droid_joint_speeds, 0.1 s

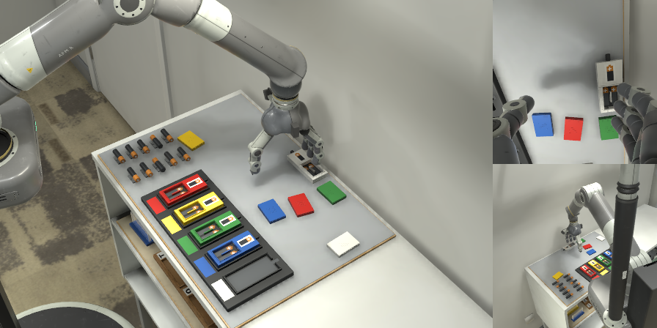R joints -4 56 -6 76 -8 57 -24, 721 4 82, 0 0 -100, 100 8 0, 127, tips 0 -76 176, 30 73 178, 0 73 179, -30 74 178. Torso joints 901. Base. Camera 299 -1163 1248, 19 70 -69, 96 -29 -2

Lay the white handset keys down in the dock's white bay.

[0.10, 0.34, 0.13, -0.50, -0.16, 0.26, -0.51, 0.17, 0.000, 0.000, 0.000, 0.000, 0.000, 0.000, 0.000, 0.000, 0.000, 0.000, 0.000, 0.000, 0.001, 0.000, 0.000, 0.00]
